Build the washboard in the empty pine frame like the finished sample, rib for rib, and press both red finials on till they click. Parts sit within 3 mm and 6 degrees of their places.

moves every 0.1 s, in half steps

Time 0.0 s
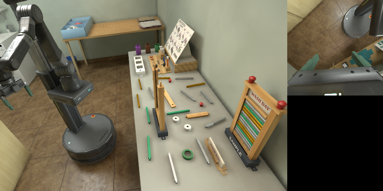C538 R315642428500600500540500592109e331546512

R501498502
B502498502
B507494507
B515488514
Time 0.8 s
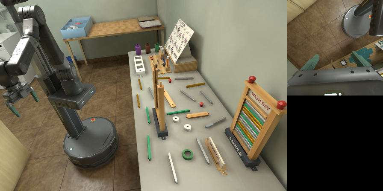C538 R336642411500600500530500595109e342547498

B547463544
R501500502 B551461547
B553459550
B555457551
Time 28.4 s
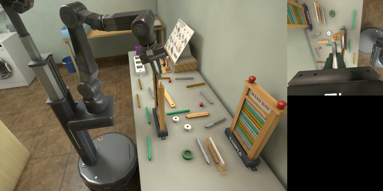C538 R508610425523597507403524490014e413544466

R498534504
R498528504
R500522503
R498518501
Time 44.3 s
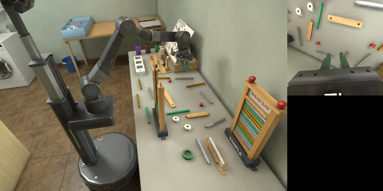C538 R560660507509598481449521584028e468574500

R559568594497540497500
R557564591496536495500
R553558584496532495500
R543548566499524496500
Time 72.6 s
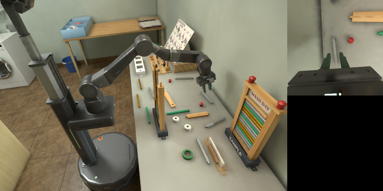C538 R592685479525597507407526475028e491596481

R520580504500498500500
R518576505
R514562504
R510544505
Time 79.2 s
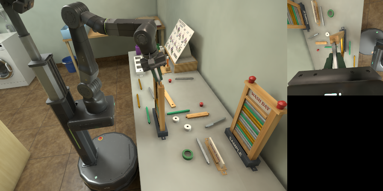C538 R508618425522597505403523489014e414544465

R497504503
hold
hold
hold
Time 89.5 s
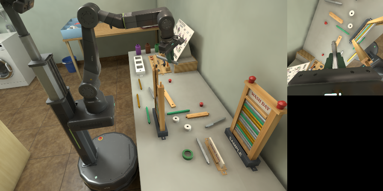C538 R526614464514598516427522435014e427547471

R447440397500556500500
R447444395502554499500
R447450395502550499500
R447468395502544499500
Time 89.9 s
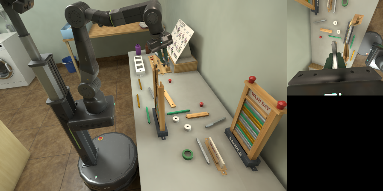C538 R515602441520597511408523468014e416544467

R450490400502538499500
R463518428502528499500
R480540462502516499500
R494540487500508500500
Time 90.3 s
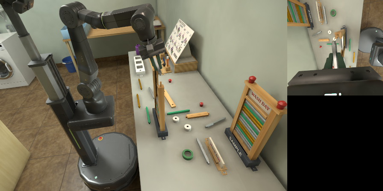C538 R507605426523597508404524489014e412544466

R499526498
R500512503
hold
hold
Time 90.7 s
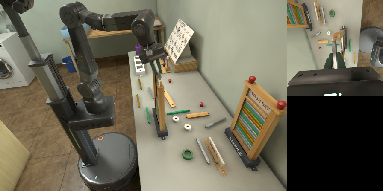C538 R507609425523597507403524490014e413544466

hold
hold
hold
R498498504
R500500506
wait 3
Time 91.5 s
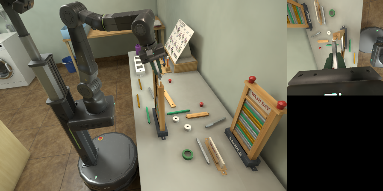C538 R508609426523597507403524490014e413544466

R498514501
R500530503
R498532504
R498528504
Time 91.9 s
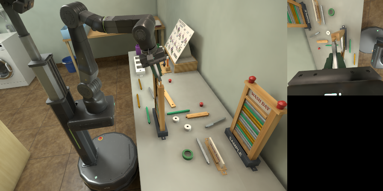C538 R508614426523597507403524490014e413544466

R497520503
R498516501
R500512497
R500508494497500500500
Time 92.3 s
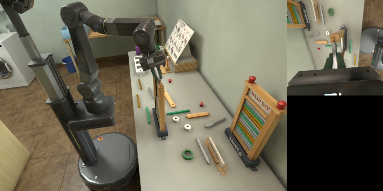C538 R508618426523597507403524490014e414544465

R499506496494500500500
R497504500494500500500
R498504501494500500500
R498504501
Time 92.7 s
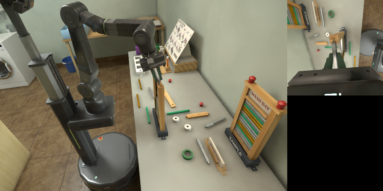C538 R508619426523597503403524489014e413544466

hold
R498500501
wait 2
R498518501
R498542501
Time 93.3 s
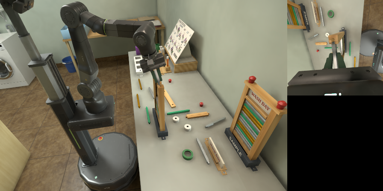C538 R508622426523597503403524489014e413544466

R500566503
R500582503
R498590501
R498592501
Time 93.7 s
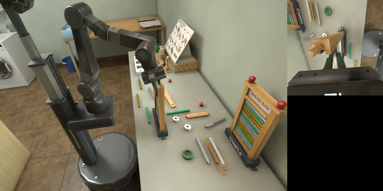C538 R508640426523597503403524489014e418545464

R498592501
R498590501
R498582501499500498500
R498570501
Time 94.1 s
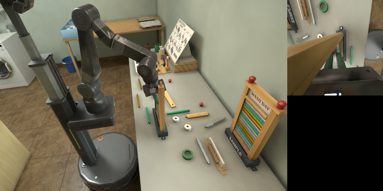C538 R508659426524597503404524489014e427547462

R497550503
R497532503500500500514
R498516501
hold
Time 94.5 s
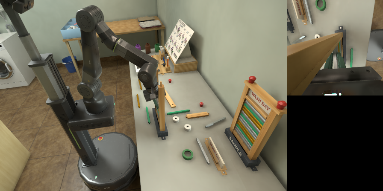C538 R508665426524597503404524489024e432549460

hold
hold
hold
R498474501
R498448501
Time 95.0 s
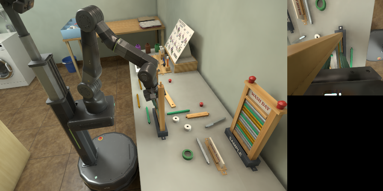C538 R508663426524597503403524489028e431548461

R498418501
R498400501
R498386501
R498380501
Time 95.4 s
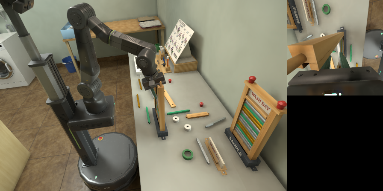C538 R508643426524597503404524489028e420545464

R498376501
R498376501
R498382501
R500390500
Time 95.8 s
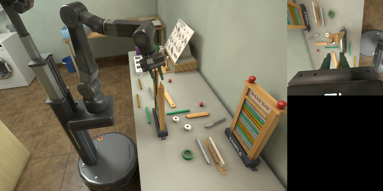C538 R507617426524597503404524489028e412544466

R500410500
R498434501
R498464501
hold
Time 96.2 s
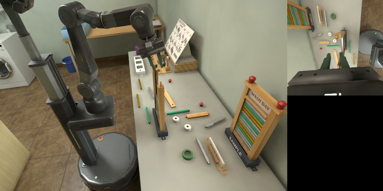C538 R507602426524597503404524489028e411544467

hold
hold
hold
hold
B500498500
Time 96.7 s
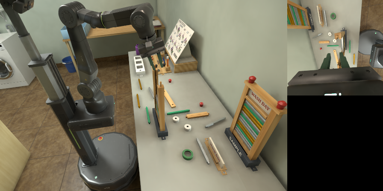C538 R507602426524597503404524489028e411544467

B500492500
B500482500
R500500497 B500472500
B500463500
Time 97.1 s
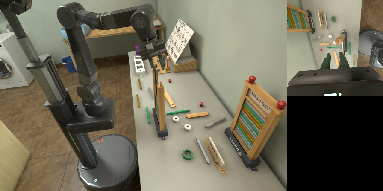C538 R509602418524597503404524489028e412544460

B500455500
B500448500
B500442501
B500437501
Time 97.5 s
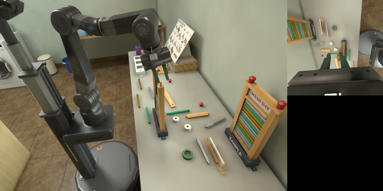C538 R511602395524597503404524489028e414544439

B500433500
B500431500
B500430500
B500430501
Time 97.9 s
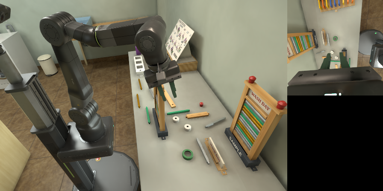C538 R515602366524597503404524489028e418544410

B500431501
B500433500
B500438500
B500443500
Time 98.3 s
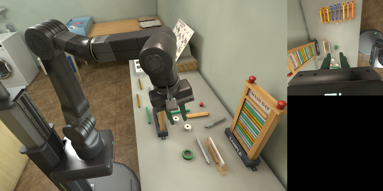C538 R518602338524597503404524488028e421544381

B500450500
B500457500
B501465501
B501474501
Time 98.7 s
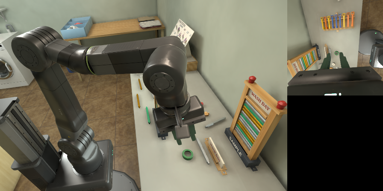C538 R521602321524597503404524488028e423544363

B500483500
hold
hold
hold
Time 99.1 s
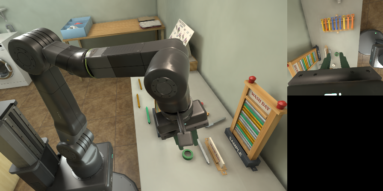C538 R521602318524597503404524488028e424544358

hold
hold
hold
hold
R492496521
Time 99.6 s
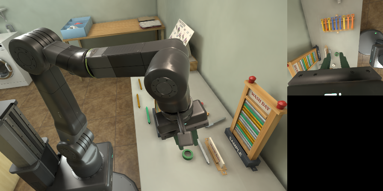C538 R521602318524597503404524488028e424544358

R483498541
R472518568
R466540586
R461554598
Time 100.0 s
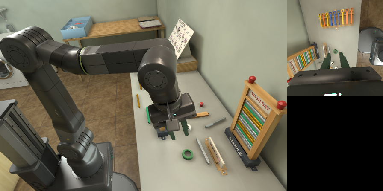C538 R516606331524597503404524488028e415543362

R461558604
R461560604
R461560604
R461562604
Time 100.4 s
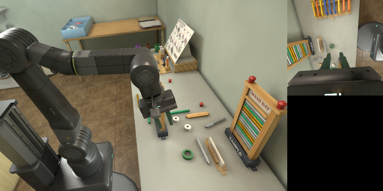C538 R508619353524597502404524488028e404543362

R462562602
R462562602
R464562604502500499500
R466564604
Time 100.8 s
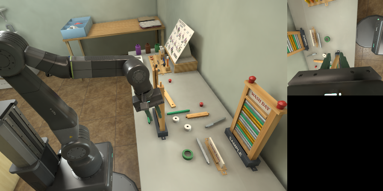C538 R500633375524597502404524488028e401544358

R468564603
R468566603
R471566603503502500500
R474568603
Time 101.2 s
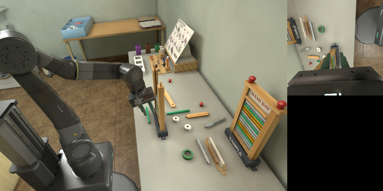C538 R493647397525597502404525489028e408543359

R474568603502500499500
R474570603
R476570603
R478572602
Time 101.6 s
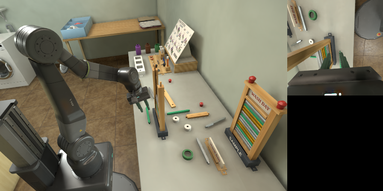C538 R487661419526597502404526489028e419544373

R479570601
R481566594
R484558581
R489546557503502500500
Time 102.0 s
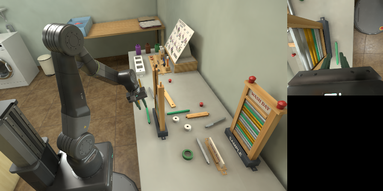C538 R483675438526597502404526489028e427549393

R495532537
R498516515
R500506503
hold
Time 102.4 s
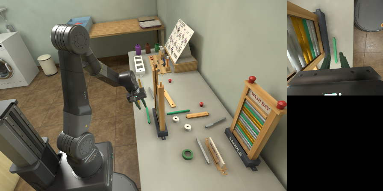C538 R482680443526597503404526490028e429551399

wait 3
R502498496
hold
hold
R500498497
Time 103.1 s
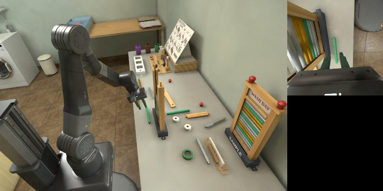C538 R482680443526597503404526490028e429551399

hold
hold
R506522500
R513548502
R520572501499498498500
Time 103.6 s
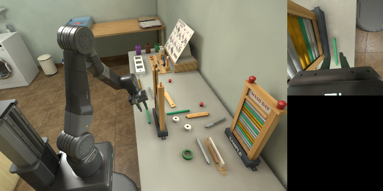C538 R484687443526597503404526490028e432553403

R523582501
R521578503
R517566501
R511546501
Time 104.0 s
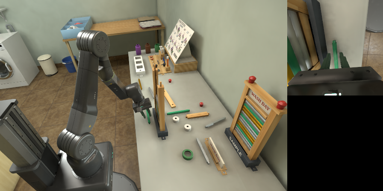C538 R488703444526597502404526489028e442562416

R507530499
R504514499
hold
hold
R499498498500500500472
